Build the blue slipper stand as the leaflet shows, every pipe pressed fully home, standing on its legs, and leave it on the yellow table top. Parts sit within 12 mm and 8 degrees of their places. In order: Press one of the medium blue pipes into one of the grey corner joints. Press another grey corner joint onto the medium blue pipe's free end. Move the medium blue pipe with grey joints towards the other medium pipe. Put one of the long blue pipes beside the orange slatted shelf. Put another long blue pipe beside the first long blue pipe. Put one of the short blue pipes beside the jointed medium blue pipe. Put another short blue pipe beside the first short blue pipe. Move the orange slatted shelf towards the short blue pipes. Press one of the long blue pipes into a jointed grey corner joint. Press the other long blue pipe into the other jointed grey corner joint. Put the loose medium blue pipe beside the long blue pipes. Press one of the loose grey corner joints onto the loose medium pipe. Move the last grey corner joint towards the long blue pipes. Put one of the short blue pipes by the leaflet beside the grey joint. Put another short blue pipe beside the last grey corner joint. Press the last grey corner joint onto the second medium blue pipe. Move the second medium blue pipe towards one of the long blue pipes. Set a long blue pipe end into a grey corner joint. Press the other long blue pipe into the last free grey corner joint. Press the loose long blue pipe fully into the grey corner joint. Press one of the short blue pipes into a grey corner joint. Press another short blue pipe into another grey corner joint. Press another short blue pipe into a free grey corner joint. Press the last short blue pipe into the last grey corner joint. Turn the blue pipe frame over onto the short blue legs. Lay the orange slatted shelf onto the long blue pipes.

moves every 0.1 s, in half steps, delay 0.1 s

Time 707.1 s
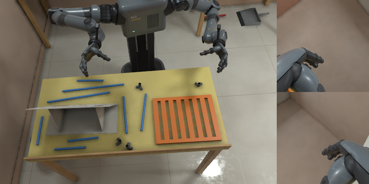C560 R441715413557499418418492444096t517487622i529606624m506607625r482607621e368733521 L579740432420491441440511579096t517513622i529394624m506393625r482393621e610774566

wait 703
Lr500502501
Lr502525501
Lr505554485
Lr504559459
Lr502539447
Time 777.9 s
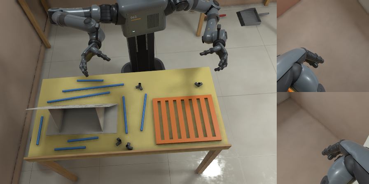C560 R441715413557499418418492444096t517487622i529606624m506607625r482607621e368733521 L579740432420491441440511579096t517513622i529394624m506393625r486435615e610774566

hold
hold
Lr500500495
hold
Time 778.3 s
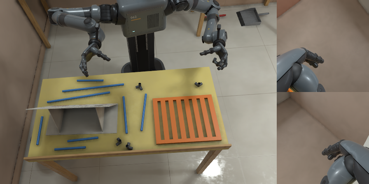C560 R441715413557499418418492444096t517487622i529606624m506607625r482607621e368733521 L579740432420491441440511579096t517513622i529394624m506393625r487460568e610774566

hold
hold
Rr500499500
Rr502480501
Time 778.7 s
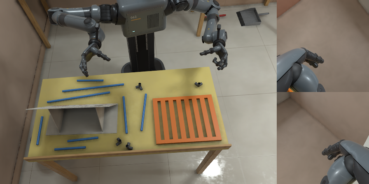C560 R441715413557499418418492444096t517487622i529606624m506607625r482607621e368733521 L579740432420491441440511579096t517513622i529394624m506393625r487460567e610774566

Rr504449487
Rr505438458
Rr503458448
hold
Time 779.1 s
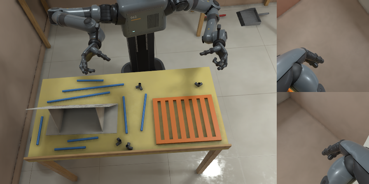C560 R441715413557499418418492444096t517487622i529606624m506607625r487546595e368733521 L579740432420491441440511579096t517513622i529394624m506393625r487460567e610774566

Rr500498487
Rr500500494
hold
Rr500500497
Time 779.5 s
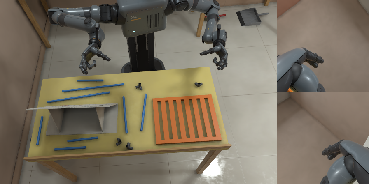C560 R441715413557499418418492444096t517487622i529606624m506607625r487540568e368733521 L579740432420491441440511579096t517513622i529394624m506393625r487460567e610774566

hold
R500494500e500494500 L500494500e500494500
R500480500e500480500 L500480500e500480500
R500464500e500464500 L500464500e500464500
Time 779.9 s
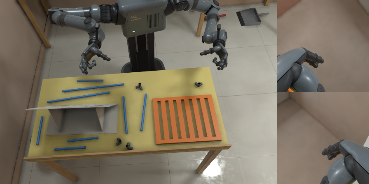C560 R441714413557499418418492444096t517487622i529606624m506607625r487540567e368731521 L579739432420491441440510579096t517513622i529394624m506393625r487460567e610772566

R500452500e500456500 L500452500e501456499
R500448500e500456497 L500448500e501454499
R500448500e501456499 L500448500e503454500
R500454500e500458500 L500456500e501456501
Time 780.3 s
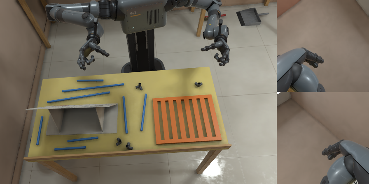C560 R441703413557499418418492444096t517487622i529606624m506607625r487540567e368722520 L580728432420491441440511579096t517513622i529394624m506393625r487460567e610762565

R500460500e499460501 L499460501e499460501
R499460501e500458503 L500460500e499460501
R499460501e500458503 L500460500e500458500
R500464500e500460500 L500464500e499460501
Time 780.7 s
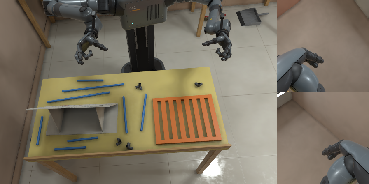C560 R441694413557499418418492444096t517487622i529606624m506607625r487540567e368713521 L580719432420491441440511579096t517513622i529394624m506393625r487460567e610753565

R500478500e499468501 L500480500e497470503
R500492500
hold
L500498500
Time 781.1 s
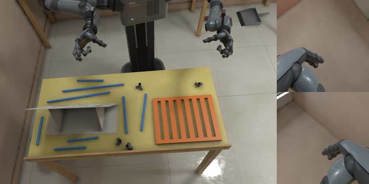C560 R441690413557499418418492444096t517487622i529606624m506607625r487540567e368709521 L579716432420491441440510579096t517513622i529394624m506393625r487460567e610749566

hold
hold
hold
hold
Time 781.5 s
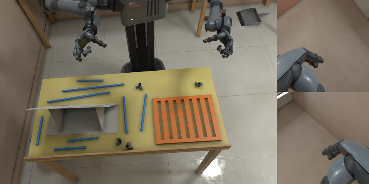C560 R441690413557499418418492444096t517487622i529606624m506607625r487540567e368709521 L579716432420491441440510579096t517513622i529394624m506393625r487460567e610749566

hold
hold
hold
hold
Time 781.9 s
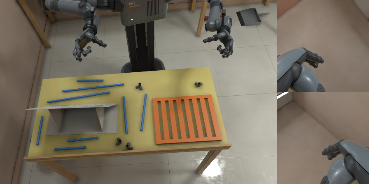C560 R441690413557499418418492444096t517487622i529606624m506607625r487540567e368709521 L579715432420491441440511579096t517513622i529394624m506393625r487460567e610749566

hold
hold
hold
hold
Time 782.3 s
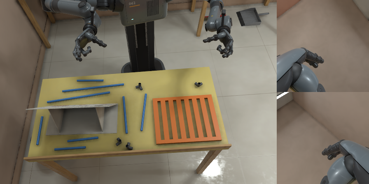C560 R441690413557499418418492444096t517487622i529606624m506607625r487540567e368709521 L579715432420491441440511579096t517513622i529394624m506393625r487460567e610749566

hold
hold
hold
hold
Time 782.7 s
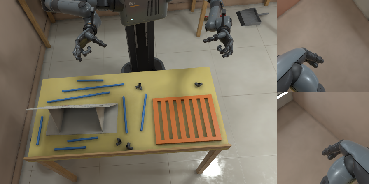C560 R441690413557499418418492444096t517487622i529606624m506607625r487540567e368709521 L579715432420491441440511579096t517513622i529394624m506393625r487460567e610749566

hold
hold
hold
hold
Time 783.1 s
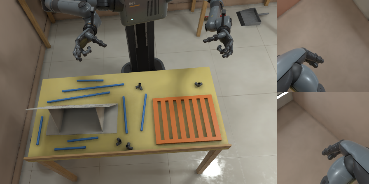C560 R441690413557499418418492444096t517487622i529606624m506607625r487540567e368709521 L579715432420491441440511579096t517513622i529394624m506393625r487460567e610749566

hold
hold
hold
hold
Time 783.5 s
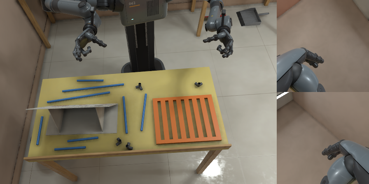C560 R441690413557499418418492444096t517487622i529606624m506607625r487540567e368709521 L579715432420491441440511579096t517513622i529394624m506393625r487460567e610749566

hold
hold
hold
hold
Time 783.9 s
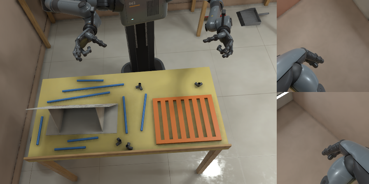C560 R441690413557499418418492444096t517487622i529606624m506607625r487540567e368709521 L579715432420491441440511579096t517513622i529394624m506393625r487460567e610749566

hold
hold
hold
hold
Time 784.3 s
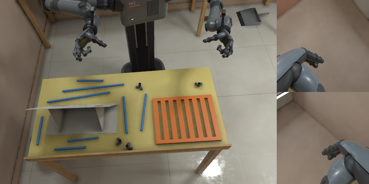C560 R441690413557499418418492444096t517487622i529606624m506607625r487540567e368709521 L579715432420491441440511579096t517513622i529394624m506393625r487460567e610749566

hold
hold
hold
hold
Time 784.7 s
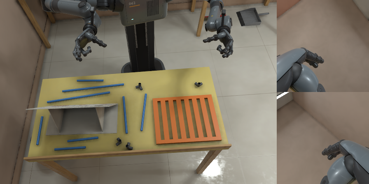C560 R441690413557499418418492444096t517487622i529606624m506607625r487540567e368709521 L579715432420491441440511579096t517513622i529394624m506393625r487460567e610749566

hold
hold
hold
hold
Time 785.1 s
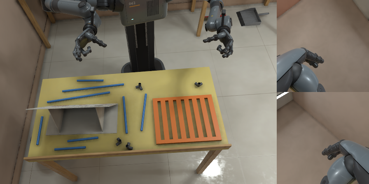C560 R441690413557499418418492444096t517487622i529606624m506607625r487540567e368709521 L579715432420491441440511579096t517513622i529394624m506393625r487460567e610749566

hold
hold
hold
hold
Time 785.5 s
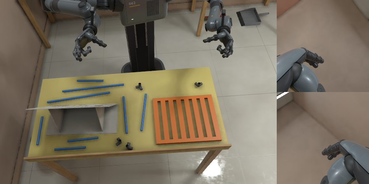C560 R441690413557499418418492444096t517487622i529606624m506607625r487540567e368709521 L579715432420491441440511579096t517513622i529394624m506393625r487460567e610749566

hold
hold
hold
hold
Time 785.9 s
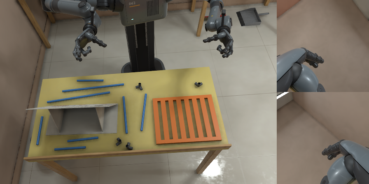C560 R441690413557499418418492444096t517487622i529606624m506607625r487540567e368709521 L579715432420491441440511579096t517513622i529394624m506393625r487460567e610749566

hold
hold
hold
hold
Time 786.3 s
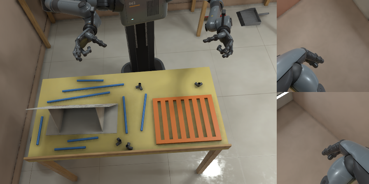C560 R441690413557499418418492444096t517487622i529606624m506607625r487540567e368709521 L579715432420491441440511579096t517513622i529394624m506393625r487460567e610749566

hold
hold
hold
hold
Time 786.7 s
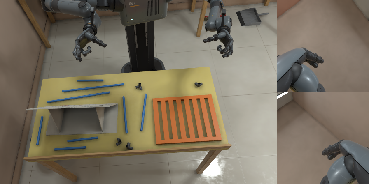C560 R441690413557499418418492444096t517487622i529606624m506607625r487540567e368709521 L579715432420491441440511579096t517513622i529394624m506393625r487460567e610749566

hold
hold
hold
hold
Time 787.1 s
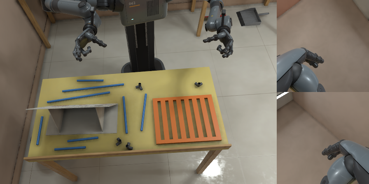C560 R441690413557499418418492444096t517487622i529606624m506607625r487540567e368709521 L579715432420491441440511579096t517513622i529394624m506393625r487460567e610749566

hold
hold
hold
hold
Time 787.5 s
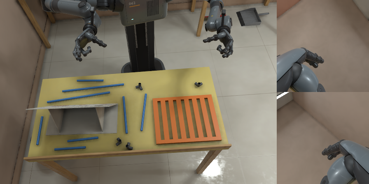C560 R441690413557499418418492444096t517487622i529606624m506607625r487540567e368709521 L579715432420491441440511579096t517513622i529394624m506393625r487460567e610749566

R503506500503498497500
R506514500507496493500
R509524502512492487500
R514534505516488479500
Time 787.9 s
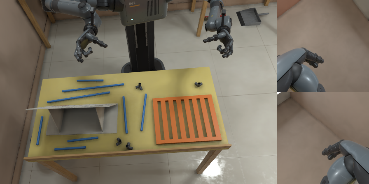C560 R443693413559500419419499441096t517487622i529606623m506607625r487540567e368709521 L579715432420491441440511579096t517513622i529394624m506393625r487460567e610749566

R520544507522486472500
R526548510528484466500
R531552514532482459500
R537552519534480450500
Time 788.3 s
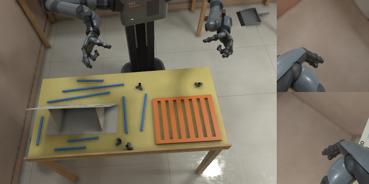C560 R448703416568498426430531435096t517487622i529606623m506607625r487540567e368712522 L579715432420491441440511579096t517513622i529394624m506393625r487460567e610749566

R542548524538478443500
R544540529539478435500
R546528533543480428500
R546514533544482421500
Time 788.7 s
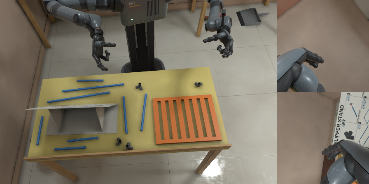C560 R458711422574484435466575444096t517487622i529606623m506607625r487540567e368717524 L579715432420491441440511579096t517513622i529394624m506393625r487460567e610749566

R541502532547484414500
R533488526549486409500e503536511
R519476517551490404500e505534512
R505468507552494399500e506536514
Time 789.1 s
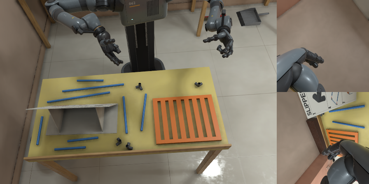C560 R464709428561462430530592476096t517487622i529606623m506607625r487540567e369724526 L579715432420491441440511579096t517513622i529394624m506393625r487460567e610749566

R491466495554498398500e508538509
R476470484555502399500e509540508
R460476473556506398500e512542508
R448490462558510399500e512542511
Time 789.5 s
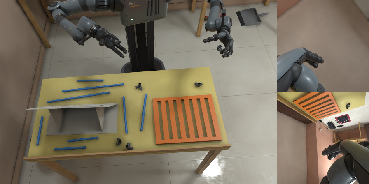C560 R459702424528462412587549507096t517487622i529606623m506607625r487540567e370732528 L579716432420491441440511579096t517513622i529394624m506393625r487460567e610749566

R441508455560510403500e512540511
R438526453561512407500
R438544450561514410500
R442558454560514417500
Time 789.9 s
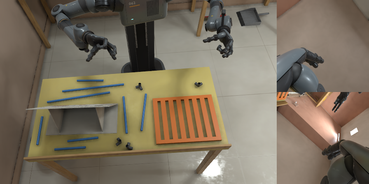C560 R445709413503497400597477504096t517487622i529606623m506607625r487540567e373739530 L579715432420491441440511579096t517513622i529394624m506393625r487460567e610749566

R452572460558514423500
R460582467557514430500e513530506
R470586473554512436500e513526506
R481586483551510443500e512522505
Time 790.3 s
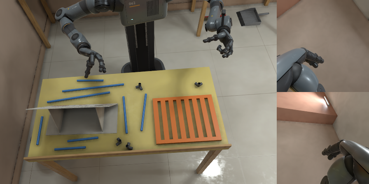C560 R436727406504539408571434475096t517487622i529606623m506607625r487540567e375745531 L579715432420491441440511579096t517513622i529394624m506393625r487460567e610749566

R488580489545508452500e511518502
R495574493542506459500e509516502
R501564499535506467500
R504552501528506474500
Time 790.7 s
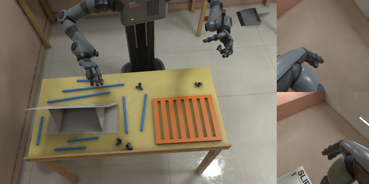C560 R435745405515563424547427450096t517487622i529606623m506607625r487540567e378749532 L579715432420491441440511579096t517513622i529394624m506393625r487460567e610749566

R503538503520504480500
R501524501513502488500
R501512501508500494500
hold
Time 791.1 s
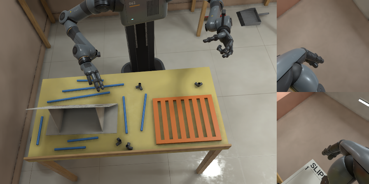C560 R436751405521569431538429441096t517487622i529606623m506607625r487540567e378750532 L579715432420491441440511579096t517513622i529394624m506393625r487460567e610749566

hold
hold
hold
hold
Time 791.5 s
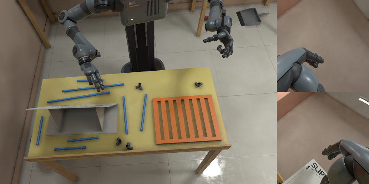C560 R436751405521569431538429441096t517487622i529606623m506607625r487540567e378750532 L579715432420491441440511579096t517513622i529394624m506393625r487460567e610749566

hold
hold
hold
hold
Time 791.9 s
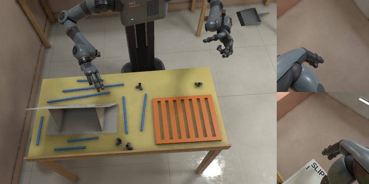C560 R436751405521569431538429441096t517487622i529606623m506607625r487540567e378750532 L579715432420491441440511579096t517513622i529394624m506393625r487460567e610749566

hold
hold
hold
hold
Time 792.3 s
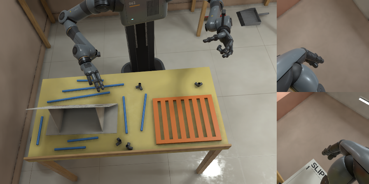C560 R436751405521569431538429441096t517487622i529606623m506607625r487540567e378750532 L579715432420491441440511579096t517513622i529394624m506393625r487460567e610749566

hold
hold
hold
hold
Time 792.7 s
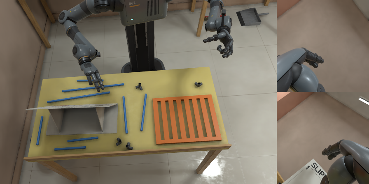C560 R436751405521569431538429441096t517487622i529606623m506607625r487540567e378750532 L579715432420491441440511579096t517513622i529394624m506393625r487460567e610749566

hold
R510504501t500502501i500499501m500498500 L496502499500502497500t500498501i500501501m500502500
R524510503t500507502i499493501m500493500 L488506495501506493500t500493502i499507501m500507500
R547520504503498500500t500511502i499489501m500488500 L477514490505510486500t500489502i499511501m500512500
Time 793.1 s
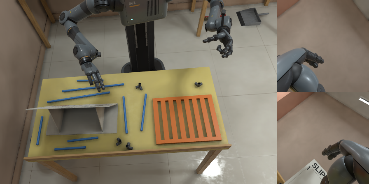C560 R438752406521569431538429441096t517489623i529603624m506604625r487540567e379752531 L578716432419493442442512581096t517511623i529397624m506396625r487460567e611747565

R568528505503496500500t500510501i499486501m500488500 L467520486506514481500t500490501i499514501m500512500
R584536505501496501500t500512500i499488500m500488500 L457524483507518477500t500488500i499512500m500512500
R592540507504494501500t500510500i499489500m500488500 L449528482510522474500t500490500i499511500m500512500
R590540508507492504500t500510500i499489500m500488500 L448530480510522471500t500490500i499511500m500512500
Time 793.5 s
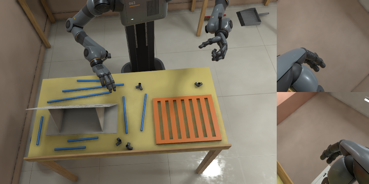C560 R455759407523571433541431440067t517504624i527587625m506589625r487540567e388764526 L569722429412510454455516588067t517496624i527413625m506411625r487460567e619731560

R581538505507488507500t500512500i499489500m500488500 L448528480510522471500t500488500i499511500m500512500
R561534504510484509500t500510500i499488500m500488500 L452526481508520473500t500490500i499511500m500512500
R544530502512480511500t500510500i499490500m500489500 L454524483509518475500t500490500i500505500m500505500
R531526501512480511500t500509500i499494500m500495500 L458522484507516477500t500492500i500504500m500505500
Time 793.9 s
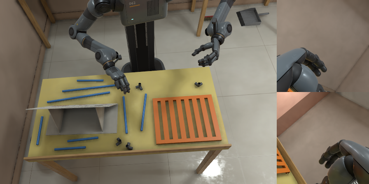C560 R469767408524577441552438441041t517516624i526573625m506574625r487540567e388764517 L558729425410530469473517595042t517484624i526426625m506425625r487460567e622713548

R524522500512482511500t500499500i500498500m500499500 L465518488506514481500t500495499i500505499m500504499r500500499
R520518502512482511500t500507499i500494499m500495499r500500499 L471516490505514483500t500501500i500502500m500502500r500500501
R521518503510482509500t500502500i500499500m500498500r500500501 L471516490505514483500t500497500i500502500m500502500r500500501
R523520502512482511500t500505499i500498499m500498499r500501500 L468518488506512481500t501488498i500505499m500505499r500500498
